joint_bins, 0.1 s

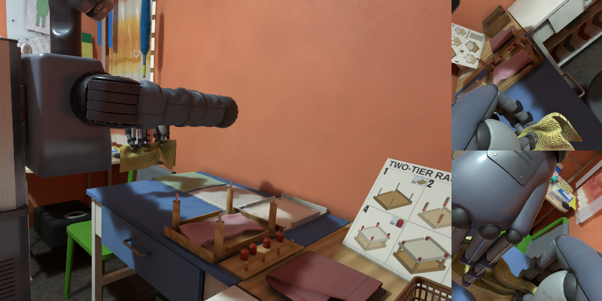R joints 87 0 -85 80 93 -57 -12, 463 204 207, 0 3 -100, 1 100 3, 1, tips 15 31 123, 21 49 125, 4 46 125, -13 47 122, -27 49 109. L joints 78 79 -75 129 116 -65 -45, 351 213 206, -1 -2 -100, 1 100 -2, 2, tips 16 -43 122, 21 -60 127, 4 -59 125, -13 -52 122, -28 -87 110. Torso joints 673. Base. Camera -247 -877 432, 70 69 -18, 71 -70 7

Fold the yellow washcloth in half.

129 131 129 131 129 126 128 0 128 128 128 128 128 128 128 128 128 128 128 128 128 128 128 130 125 130 128 128 127 132 0 128 128 128 128 128 128 128 129 128 128 128 128 128 128 128 128 128 128 128
